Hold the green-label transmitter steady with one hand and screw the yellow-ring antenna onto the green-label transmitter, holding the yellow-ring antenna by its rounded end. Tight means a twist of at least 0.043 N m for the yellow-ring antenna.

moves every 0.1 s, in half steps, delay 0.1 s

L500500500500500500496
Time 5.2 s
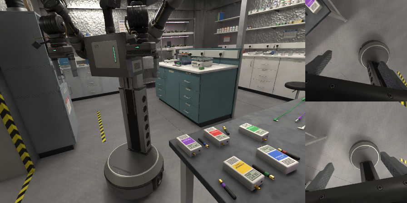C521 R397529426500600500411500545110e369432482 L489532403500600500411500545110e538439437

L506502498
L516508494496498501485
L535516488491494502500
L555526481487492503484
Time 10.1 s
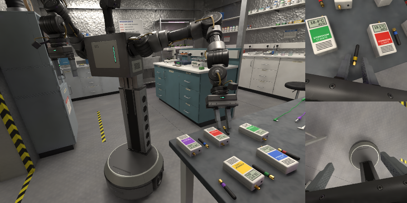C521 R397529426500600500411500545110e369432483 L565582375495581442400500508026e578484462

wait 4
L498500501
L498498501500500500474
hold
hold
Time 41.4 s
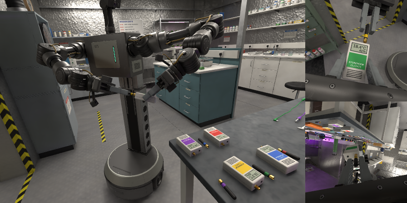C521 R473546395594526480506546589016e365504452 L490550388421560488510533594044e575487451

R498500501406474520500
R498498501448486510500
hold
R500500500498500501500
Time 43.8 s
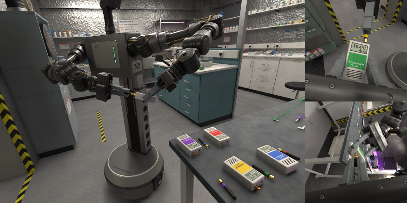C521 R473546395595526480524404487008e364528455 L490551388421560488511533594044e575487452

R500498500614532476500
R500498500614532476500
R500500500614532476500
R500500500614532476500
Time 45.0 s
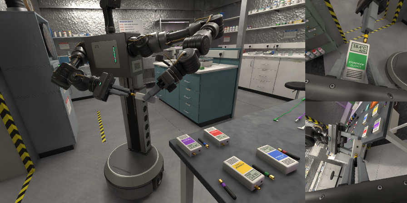C521 R473546395594526480467577445008e372537458 L490551388420559488510533594044e575487451

hold
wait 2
R498498501500500500500
R498500501500500500510
R500500500500500500508
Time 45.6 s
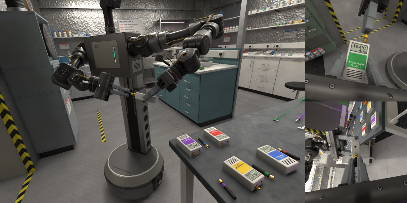C521 R473546395595526480468585458008e373538459 L490550388420559488510533594044e575487452

R500500500
hold
R498498501493498501500
R498498501457488508500e482486494
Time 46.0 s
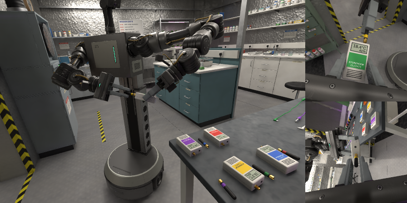C521 R473546395595526480468585457016e373538459 L490551388421560488510533594044e575487451

R498500501418478518500
R498500501393472523500
R500500500386470524500
R500500500386468524500
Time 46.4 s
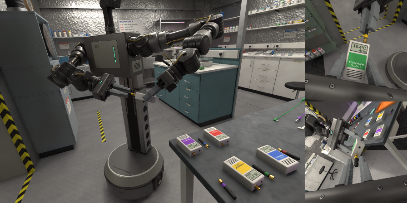C521 R473546395594526480470546417016e369535457 L490551388421560488510533594044e575487451

R500500500385468525500
R498498501386468524500
R498498501385468522500
R498500501385468522500e482460492
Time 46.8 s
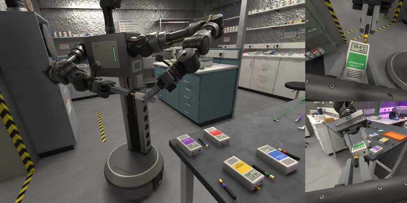C521 R473546395594526480489471405016e365528456 L490551388421559488510533594044e575487451

R500500503386470524500
R498500501386470524500
R500500500386470524500
R500500500386468524500
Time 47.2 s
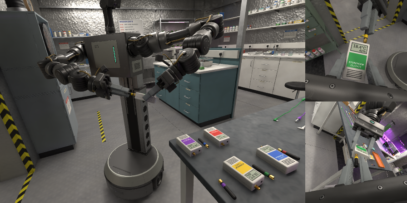C521 R473546395595526480514413452016e362521454 L490551388421559488510533594044e575487451

R500498500386468524500
R498498501386468524500
R498500501386470524500e508454493
R500500503386470524500
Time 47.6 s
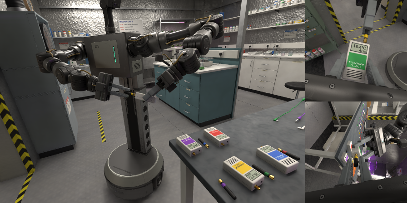C521 R473546395594526480531410529016e362513453 L490551388421560488510533594044e575487451

R500500500385468522500
R500500500388468523500
R499500498388468523500e509482498
R500498503386470524500e503492500 Le501500502
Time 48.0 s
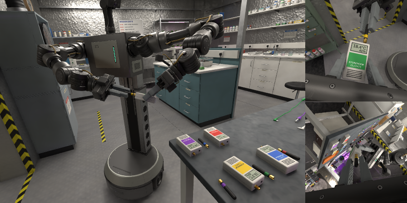C521 R473546395594526480529462588016e365505452 L490551388421560488510533594044e575487451

R500498503385468522500e498502501
R498500501386468524500e499498498
R499500498386468524500e502498499
R500500500385470525500e500496500
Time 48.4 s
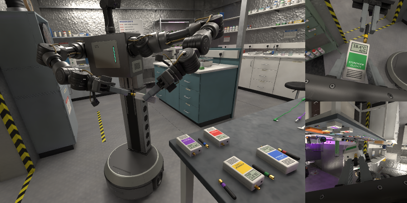C521 R473546395594526480509537592016e365504452 L490551388421560488510533594044e575487452

R500498500392470522500
R498500501428480514500
hold
hold
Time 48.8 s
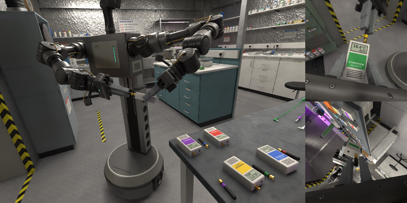C521 R473546395595526480489583554016e366503452 L490551388421560488510533594044e575487452

R500500500500500500484
hold
hold
hold
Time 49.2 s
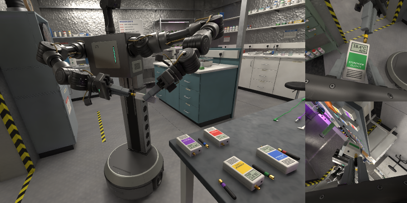C521 R473546395595526480488584554008e366503452 L490551388421560488510533594044e575487452

R498500501507502499500
R498500501542512490500
R498500501582522482500
R500498500607530477500
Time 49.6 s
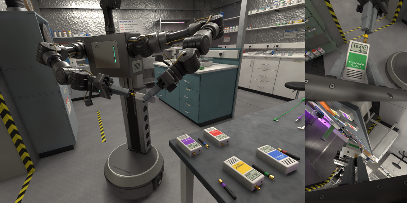C521 R473546395595526480494574567008e366503452 L490551388421560488511533594044e575487452

R500498500614532476500
R500498500614532476500
R500500500614530476500
R500500500614532476500
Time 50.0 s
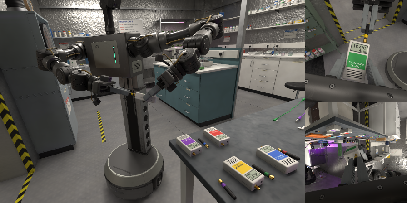C521 R473546395594526480519507598008e363510452 L490551388420559488511533594044e575487452

R498500501614532476500
R498500501615532475500
R500500500615532475500
R500500500614532476500
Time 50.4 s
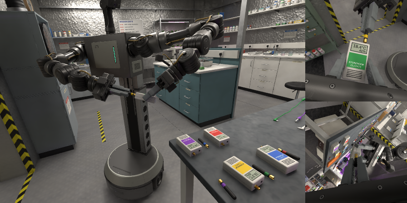C521 R473546395594526480532435569008e362519454 L490551388421559488511533594044e575487452

R501500502612532477500
R501500502614532476500
R500500500615532475500
R500500500614530476500
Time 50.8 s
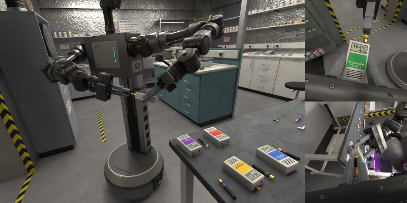C521 R473546395594526480526404496008e364526455 L490551388420559488511533594044e575487452

R500500500612530477500e519528510
R500498500614532476500
R500500500614532476500
R500500500614532476500
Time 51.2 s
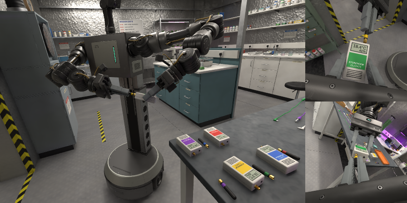C521 R473546395595526480504432427008e367533457 L490551388420559488511533594044e575487452

R500500500614532476500e523522509
R500500500614532476500e512512505
R500500500614532476500e503504503
R498500501614530476500e500500500
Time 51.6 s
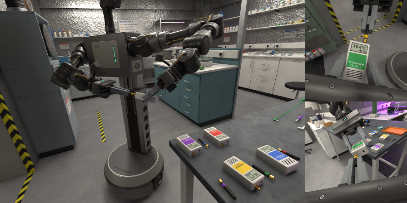C521 R473546395595526480479502402008e372537458 L490551388420559488511533594044e575487451

R498498501614530476500e500500500
R500498500614532476500e501502502
R501498502608530478500e500498500
R500500500572520486500
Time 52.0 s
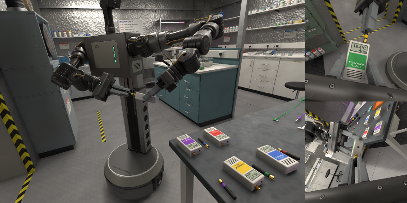C521 R473546395594526480467571438008e372538458 L490550388420559488510533594044e575487452

R498500501533508493500
hold
hold
hold
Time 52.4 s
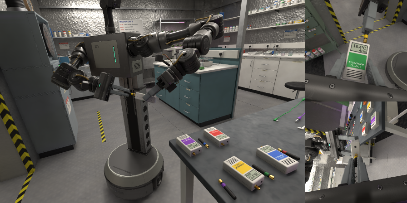C521 R473546395595526480468585458008e372538458 L490551388421559488510533594044e575487452

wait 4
R498498501500500500510
R498498501500500500508
hold
hold
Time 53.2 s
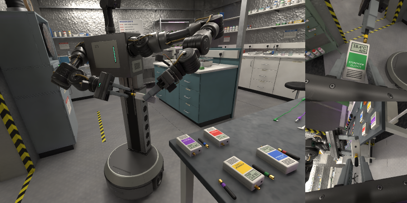C521 R473545395595526480468585458016e372538458 L490551388421560488510533594044e575487452

R500500500475494505500
R500500500435482514500
R500500503402474521500
R498498501389470524500e470468489
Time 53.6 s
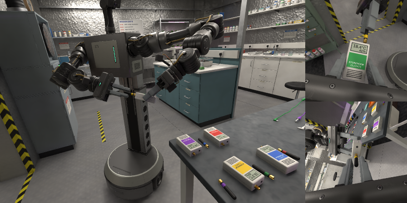C521 R473546395595526480467569435016e371536458 L490551388421560488510533594044e575487452

R500498503386468524500
R497498500385468525500
R500500503386468524500
R498500501386470524500
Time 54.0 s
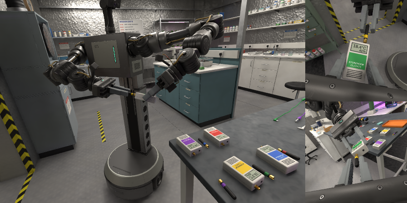C521 R473545395594526480480499402016e366530456 L490551388421560488510533594044e575487452

R498500501388468523500e482460492
R500500500386468524500
R500500500386468524500
R500500500385468522500
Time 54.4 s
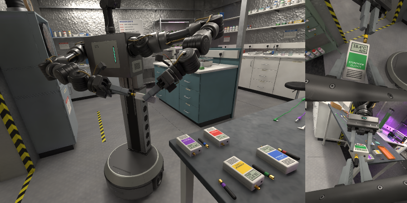C521 R473546395594526480505430429016e362523454 L490551388421560488510533594044e575487452

R498498501385470522500
R498498501385470522500
R498498501386470524500e500454494
R498500501386468524500
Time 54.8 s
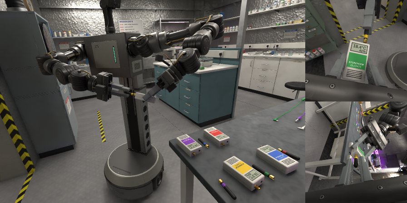C521 R473545395595526480526404500016e361516453 L490551388421560488510533594044e575487452

R500500500385468525500
R501500502386468524500
R500500500386470524500
R498500501385468522500
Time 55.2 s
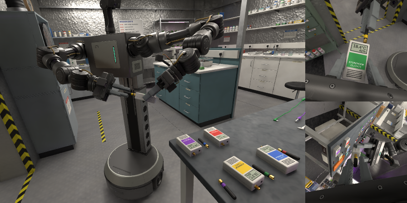C521 R473545395594526480532437571016e363507452 L490551388421559488510533594044e575487452

R498498501385468522500e506484498
R498498501386468524500e500496500
R497498500386470524500e497502500 Le499500498
R497500500386470524500e500500500 Le499500498
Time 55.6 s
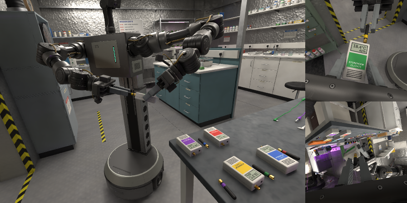C521 R473545395594526480518510598016e365504452 L490551388421559488510533594044e575487452

R500500500386468524500e503498500
R501500502386468524500e500502500
R501500502408474519500
R498500501448486510500
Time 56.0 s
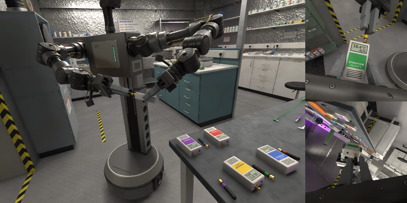C521 R473545395594526480493575565016e365504452 L490551388421560488510533594044e575487451

hold
hold
R500500500500500500484
hold
hold
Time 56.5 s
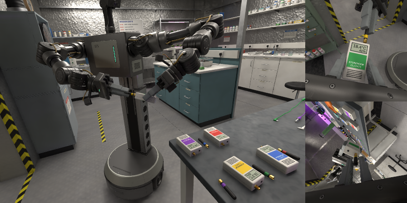C521 R473545395594526480488584554016e365503452 L490551388421560488510533594044e575486451

hold
hold
hold
R498500501523506496500
R498500501563518488500
